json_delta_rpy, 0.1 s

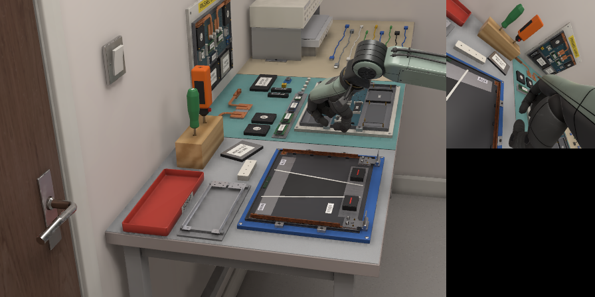R 428 -283 82, -20 -24 -95, 58 -81 8, 7, tips 23 36 128, 25 71 130, 8 52 89, -14 49 79. Base. Camera 883 1237 753, -11 -90 -42, -99 14 -5

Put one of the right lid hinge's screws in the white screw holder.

{"arm": {"position": {"x": -11.3, "y": 10.7, "z": -6.0}, "rotation": {"roll": -1.0, "pitch": 0.6, "yaw": -1.9}, "grip": 0.04, "thumb": {"thumb_x": 0.3, "thumb_y": 0.9, "thumb_z": -0.4}}}
